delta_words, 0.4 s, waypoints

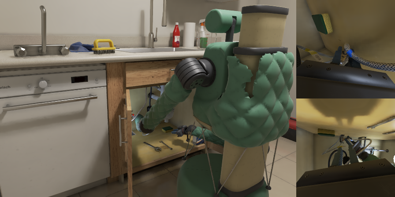R 237 813 1760, -62 38 68, -63 27 -73, 20. L 42 873 1952, 55 68 49, -75 66 -7, 24. Base. Camera 906, 0 28 96, 100 -1 0

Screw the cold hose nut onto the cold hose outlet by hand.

R right 0 L right 1 up 1 tipaway 1 ccw 1 close 16 B500500500
